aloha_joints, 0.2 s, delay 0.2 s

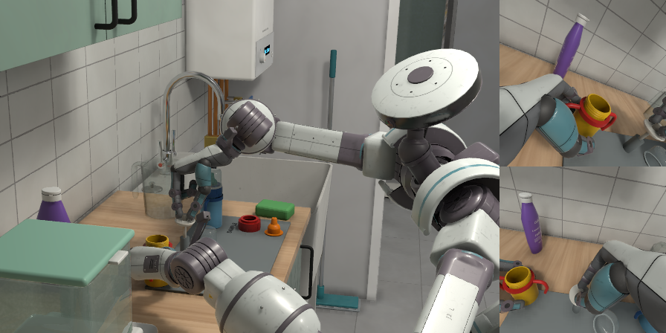R joints 126 37 -71 123 -122 100 -69, 705 -7 121, 16 34 -93, 90 -44 -1, 0, tips 21 42 153, 25 70 155, 9 56 79. L joints 82 55 -36 110 89 -48 53, 762 138 48, -9 -85 -52, -100 10 1, 52, tips 22 -21 153, 30 -93 154, 6 -94 154. Torso joints 275. Base. Camera 658 1563 712, -6 -95 -29, -100 6 2
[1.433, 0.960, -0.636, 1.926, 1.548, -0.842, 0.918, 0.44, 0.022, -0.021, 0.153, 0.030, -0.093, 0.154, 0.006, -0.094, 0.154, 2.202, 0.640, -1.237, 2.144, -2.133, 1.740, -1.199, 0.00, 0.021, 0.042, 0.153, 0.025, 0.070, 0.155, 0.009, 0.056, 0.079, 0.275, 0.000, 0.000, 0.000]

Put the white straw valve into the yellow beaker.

[1.432, 0.960, -0.636, 1.925, 1.548, -0.841, 0.916, 0.32, 0.022, -0.029, 0.152, 0.030, -0.088, 0.154, 0.006, -0.089, 0.154, 2.270, 0.618, -1.189, 2.097, -2.058, 1.781, -1.232, 0.00, 0.023, 0.046, 0.152, 0.025, 0.066, 0.154, 0.009, 0.055, 0.082, 0.275, 0.000, 0.000, 0.000]
